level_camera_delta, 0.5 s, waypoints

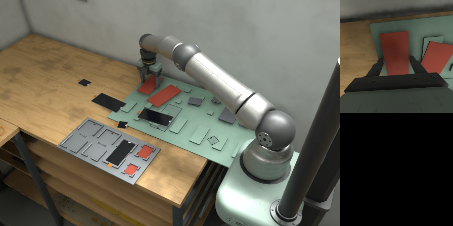R -108 966 1244, 0 100 0, 87 0 -49, 76. Base. Camera 990, -1 69 73, 100 1 0

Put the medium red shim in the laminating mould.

R497484492500500500487 B500500500
